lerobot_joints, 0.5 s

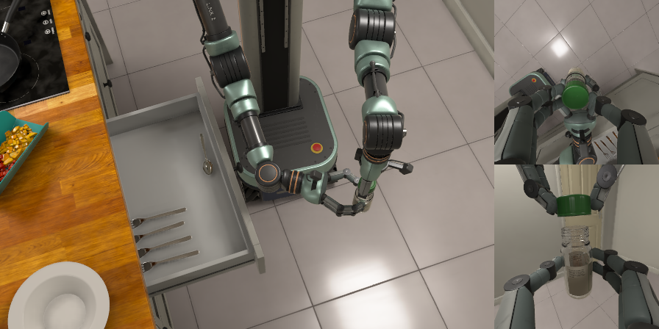R joints 29 -8 51 87 -59 -10, 662 49 946, 44 90 -2, 90 -44 0, 39, tips 0 -28 145, 12 28 146, -12 28 146. L joints 67 -18 39 -7 -106 160, 667 55 1028, 0 0 -100, 82 -58 0, 32, tips 0 25 145, 12 -25 146, -12 -24 146. Torso joints 745. Camera 1188 -280 2265, -46 5 -89, 21 98 -6
{"right_j1.pos": 29.2, "right_j2.pos": -8.1, "right_j3.pos": 51.3, "right_j4.pos": 87.1, "right_j5.pos": -59.1, "right_j6.pos": -10.0, "right_grip.pos": 31, "right_thumb_x.pos": 0.0, "right_thumb_y.pos": -27.8, "right_thumb_z.pos": 144.8, "right_index_x.pos": 11.5, "right_index_y.pos": 28.3, "right_index_z.pos": 146.5, "right_middle_x.pos": -11.5, "right_middle_y.pos": 28.4, "right_middle_z.pos": 146.4, "left_j1.pos": 67.1, "left_j2.pos": -18.2, "left_j3.pos": 38.7, "left_j4.pos": -7.4, "left_j5.pos": -106.2, "left_j6.pos": 159.6, "left_grip.pos": 25, "left_thumb_x.pos": 0.0, "left_thumb_y.pos": 24.6, "left_thumb_z.pos": 145.0, "left_index_x.pos": 11.5, "left_index_y.pos": -24.9, "left_index_z.pos": 146.4, "left_middle_x.pos": -11.5, "left_middle_y.pos": -24.3, "left_middle_z.pos": 146.4, "t1.pos": 745.1}

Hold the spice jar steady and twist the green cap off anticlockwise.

{"right_j1.pos": 19.4, "right_j2.pos": -1.9, "right_j3.pos": 68.1, "right_j4.pos": 89.8, "right_j5.pos": -49.2, "right_j6.pos": -2.6, "right_grip.pos": 19, "right_thumb_x.pos": 0.0, "right_thumb_y.pos": -4.1, "right_thumb_z.pos": 136.0, "right_index_x.pos": 11.5, "right_index_y.pos": 9.0, "right_index_z.pos": 140.8, "right_middle_x.pos": -11.5, "right_middle_y.pos": 8.3, "right_middle_z.pos": 140.3, "left_j1.pos": 68.0, "left_j2.pos": -17.7, "left_j3.pos": 39.0, "left_j4.pos": -4.6, "left_j5.pos": -107.6, "left_j6.pos": 159.2, "left_grip.pos": 14, "left_thumb_x.pos": 0.0, "left_thumb_y.pos": 1.6, "left_thumb_z.pos": 137.0, "left_index_x.pos": 11.5, "left_index_y.pos": -5.2, "left_index_z.pos": 140.2, "left_middle_x.pos": -11.5, "left_middle_y.pos": -4.7, "left_middle_z.pos": 140.4, "t1.pos": 745.2}
